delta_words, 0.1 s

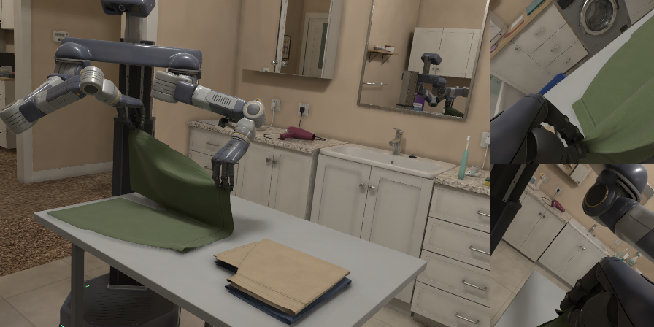R -364 262 1563, 22 94 28, 57 -35 74, 0, tips 10 40 123, 21 47 124, 2 52 127, -13 47 121, -28 49 109. L -38 369 1301, 0 100 0, 62 -1 78, 1, tips 17 -36 125, 22 -52 126, 8 -51 125, -13 -47 121, -28 -49 109. Base. Camera 1326, 2 22 97, 100 -9 0

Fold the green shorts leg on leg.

R left 25 down 5 near 31 tipaway 0t510537478i497479488m504484491r500500500l500501500 L left 15 down 2 near 18 tipaway 0 close 1t504455474i496527486m497511494r500499500l500499501 B500500500
